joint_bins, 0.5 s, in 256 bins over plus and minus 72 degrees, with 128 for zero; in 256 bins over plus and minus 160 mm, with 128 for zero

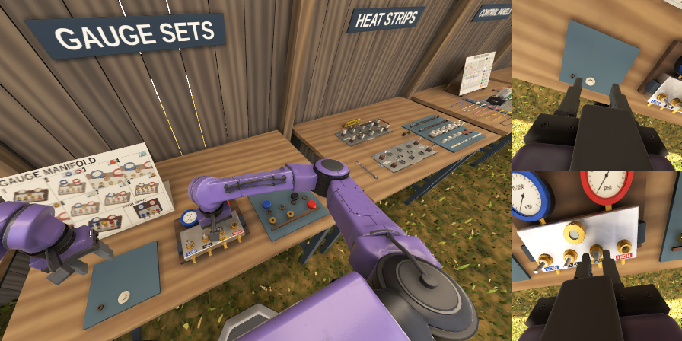R joints 77 26 95 108 -65 -113 116, 420 -23 81, 0 0 -100, 3 -100 0, 22. L joints 128 72 50 121 68 99 -155, 427 305 143, 0 0 -100, 19 -98 0, 50. Torso joints 784. Base. Camera 124 -32 643, 64 -28 -72, -40 -92 0

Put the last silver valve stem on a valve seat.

127 153 136 136 135 123 113 61 128 128 128 128 128 128 128 136 129 128 128 128
